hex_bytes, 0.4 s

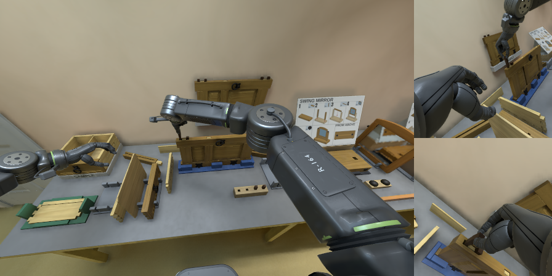R -132 415 494, 0 100 1, -8 -1 100, 1, tips 13 29 104, 13 47 105, 6 38 53, -8 36 48, -18 35 43. L -367 413 328, 53 82 20, -31 40 -86, 35, tips 13 -16 104, 17 -63 105, 3 -64 105, -10 -64 102, -23 -66 92. Base. Head -5 43. Camera 716, 0 68 73, 100 0 0

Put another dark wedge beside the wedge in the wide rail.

7F97FD839800800800FFF800800800800800800800800800800800800800800800800800800800800800905800800800800800800800800800800800800800800800800800800800800
